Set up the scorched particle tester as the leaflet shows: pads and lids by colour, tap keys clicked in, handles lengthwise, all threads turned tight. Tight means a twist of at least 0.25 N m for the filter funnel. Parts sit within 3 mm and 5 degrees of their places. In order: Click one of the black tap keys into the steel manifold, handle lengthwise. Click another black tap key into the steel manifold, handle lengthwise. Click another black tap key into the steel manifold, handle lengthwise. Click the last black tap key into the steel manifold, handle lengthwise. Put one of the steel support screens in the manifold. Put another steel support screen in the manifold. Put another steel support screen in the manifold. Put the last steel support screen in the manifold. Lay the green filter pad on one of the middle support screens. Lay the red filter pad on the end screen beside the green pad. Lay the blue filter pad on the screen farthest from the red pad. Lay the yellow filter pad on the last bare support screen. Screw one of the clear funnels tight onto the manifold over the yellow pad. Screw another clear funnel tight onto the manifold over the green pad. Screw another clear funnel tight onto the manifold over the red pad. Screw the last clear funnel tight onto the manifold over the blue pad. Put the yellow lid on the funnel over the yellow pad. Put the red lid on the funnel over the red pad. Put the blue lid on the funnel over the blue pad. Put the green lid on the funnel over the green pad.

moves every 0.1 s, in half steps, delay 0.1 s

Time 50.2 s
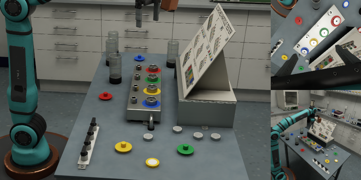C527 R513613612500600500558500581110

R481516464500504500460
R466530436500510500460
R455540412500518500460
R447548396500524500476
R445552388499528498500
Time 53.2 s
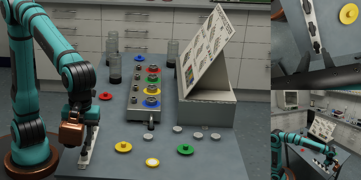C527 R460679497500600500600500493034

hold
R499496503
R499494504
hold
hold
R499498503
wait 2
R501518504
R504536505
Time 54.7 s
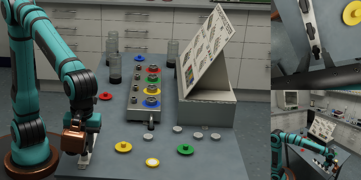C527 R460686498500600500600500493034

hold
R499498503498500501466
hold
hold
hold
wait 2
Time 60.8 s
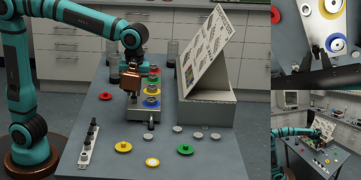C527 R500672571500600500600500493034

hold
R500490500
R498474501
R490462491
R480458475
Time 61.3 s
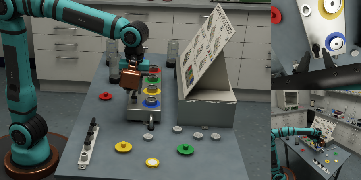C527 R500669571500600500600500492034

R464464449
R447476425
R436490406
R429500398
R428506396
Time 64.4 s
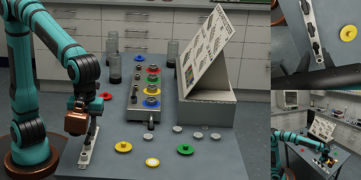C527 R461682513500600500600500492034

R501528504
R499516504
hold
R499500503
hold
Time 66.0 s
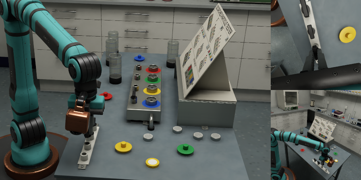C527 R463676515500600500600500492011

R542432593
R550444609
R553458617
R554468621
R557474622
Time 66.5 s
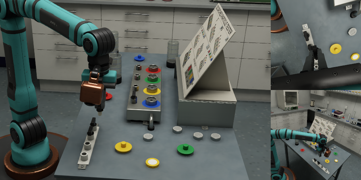C527 R473664538500600499600500492011

R557478622
R557482622
R557484622
R556486624
R558488624
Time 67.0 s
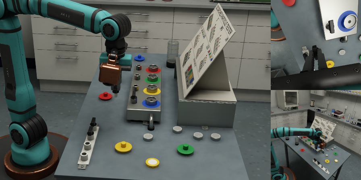C527 R486660565500600499600500492011

R558492624
R557496622
R556502618
R552510613
R542520593
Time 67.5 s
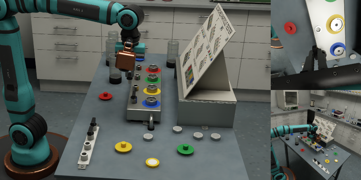C527 R498660591500600499600500492011

R527530563
R514528533
hold
hold
R498500501
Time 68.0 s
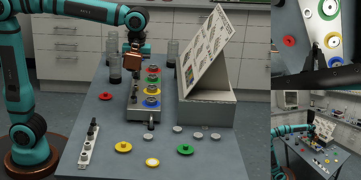C527 R502665599500600500600500492011

hold
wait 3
R497498497
hold
hold
hold
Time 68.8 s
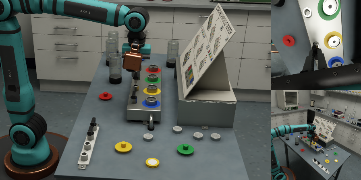C527 R502665599500600500600500492011

hold
R496504501
R498510501
R498514501
R498514501
R498516501
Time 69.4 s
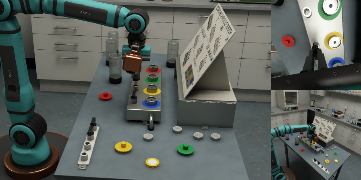C527 R502667599500600500600500492011

R498518501
R498522501
R498526501
R498526501
R498524501
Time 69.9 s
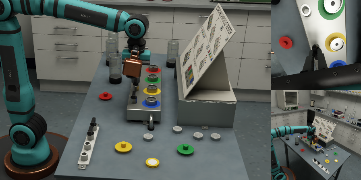C527 R502672599500600500600500492011

R497520499
R496520499
R496514499
R496506501
R496498501
R496492501
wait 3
R496492499500500500523
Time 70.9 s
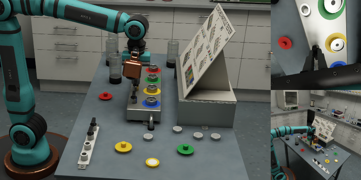C527 R502672599500600500600500492011

hold
hold
hold
R500488500
R498472501
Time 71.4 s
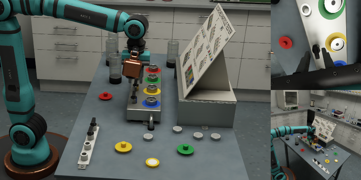C527 R502671599500600500600500492034

R491458486
R476456462
R458464430
R444478403
R433492386
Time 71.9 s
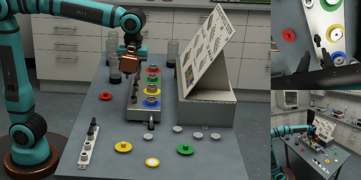C527 R496664589501600500600499492034

R428502379
R428508379
R428512379
R428514379
R428518377
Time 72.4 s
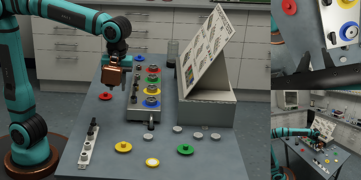C527 R482666562501600501600499492034

R430520378
R430524378
R432532382
R434540388
R446544409
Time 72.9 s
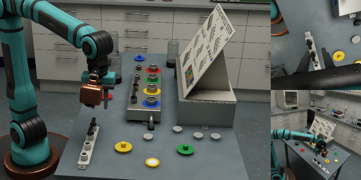C527 R467672536501600501600499492034

R463546439
R480538469
R491522488498498501500
hold
R498500501
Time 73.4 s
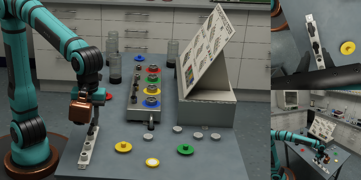C527 R462679527500600500600500493034

R498498501498500501500
hold
hold
R501518504
R502536506
R502542506
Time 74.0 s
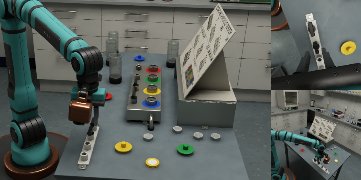C527 R462681527500600500600500493034

R501532504
R501516502
hold
R499500503
hold
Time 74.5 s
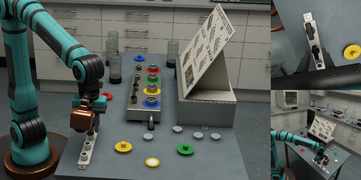C527 R463686528500600500600500493034

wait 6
R501498502500500500466
hold
hold
hold
R499488503
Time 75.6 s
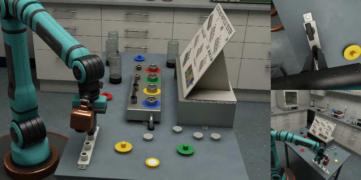C527 R463686528500600500600500493011

R499470503
R500446506
R502426512
R509418531
R519418557
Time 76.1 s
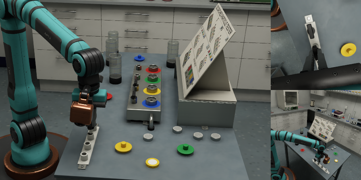C527 R463677529500600500600500493011

R528426583
R536438606
R539450620
R544462627
R543470631
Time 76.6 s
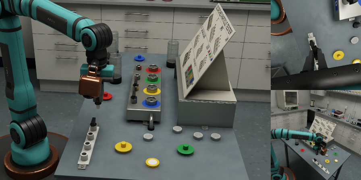C527 R470663549500600499600500493011

R545478630
R544482633
R544486633
R545490635
R545492635
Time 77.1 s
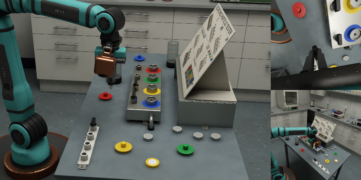C527 R480659578500600499600500493011

R545494635
R544496633
R544498633
R544498633
R547498634
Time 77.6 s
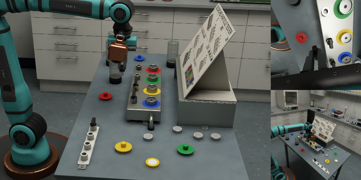C527 R490658607500600499600500493011

R547500634
R547504634
R544508633
R543512629
R541518624
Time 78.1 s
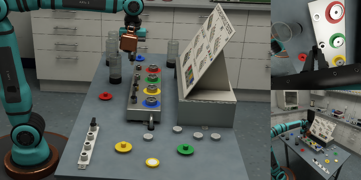C527 R500658636500600499600500493011

R535526602
R523532570
R512528538
R503516514
hold
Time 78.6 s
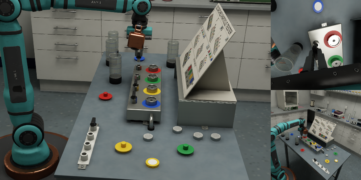C527 R506664654500600499600500493011

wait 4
R497498499
hold
hold
R497504497
R497510497
R497514497
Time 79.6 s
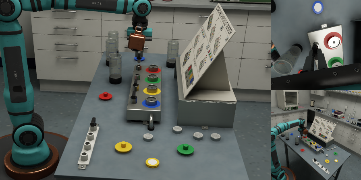C527 R506665654500600500600500493011

R497516499
R497516499
R497518499
R497522499
R497526499
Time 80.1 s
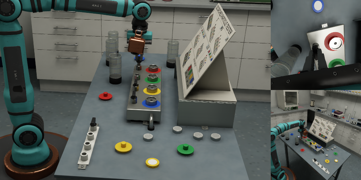C527 R506670654500600500600500493011

R497526499
R497522499
R497520499
R497522499
R497514499
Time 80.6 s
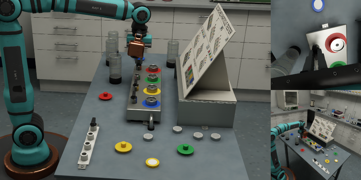C527 R506673654501600500600499493011

R497506499
R497498499
R497492499
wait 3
R497492499498500501523
hold
hold
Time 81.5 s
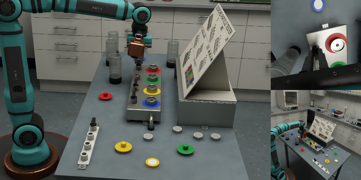C527 R506672654500600500600500493034

R497496499
R497488499
R497474499
R493462488
R484460468
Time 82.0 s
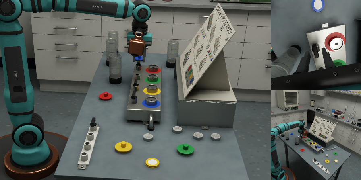C527 R506669653500600499600500493034

R474466439
R462474412
R455484393
R451492384
R450498380
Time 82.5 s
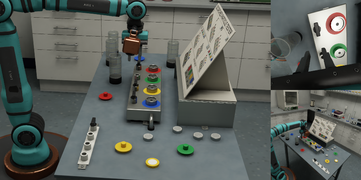C527 R499664634500600500600500493034

R451500377
R449504378
R451504377
R450506380
R452508379
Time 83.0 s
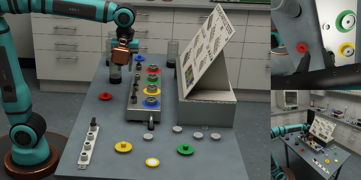C527 R489665608500600500600500493034

R452510379
R451510377
R449512378
R450512380
R452514379
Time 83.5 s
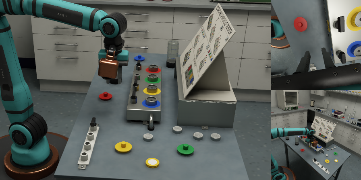C527 R478667581500600500600500493034

R452516379
R452518379
R452520379
R454524385
R457532392
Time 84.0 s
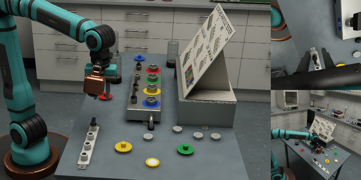C527 R468672554500600500600500493034

R465536415
R476538445
R487530471
hold
R497506497500500500500
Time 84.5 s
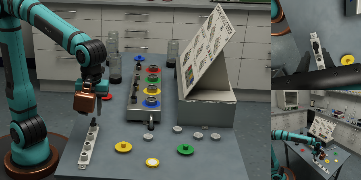C527 R464679542500600500600500493034

hold
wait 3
R501498502
hold
R501498504
hold
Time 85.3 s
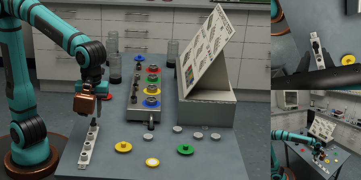C527 R464679542500600500600500493034

hold
hold
R499516503
R497534503
R497540503
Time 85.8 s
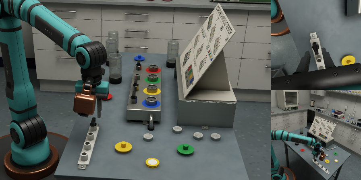C527 R464682543500600500600500493034

R499530503
R499516503
hold
hold
hold
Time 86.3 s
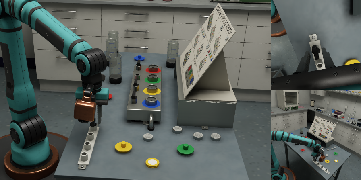C527 R464686543500600500600500493034

R498498501500500500466
hold
hold
hold
hold
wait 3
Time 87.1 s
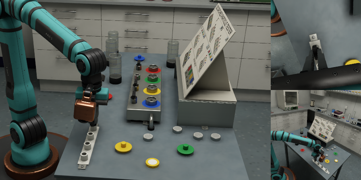C527 R464686543500600500600500493011

R499496503
R499480503
R499464504
R504446511
R511440526
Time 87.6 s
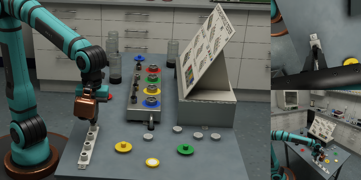C527 R464682543500600500600500493011

R526440554
R539444579
R550454601
R553460611
R554464614
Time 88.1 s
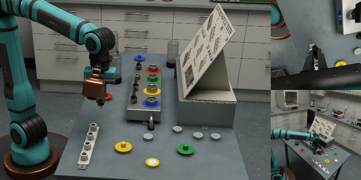C527 R472670560500600499600500493011

R555468616
R555472616
R556474618
R556474618
R556476618
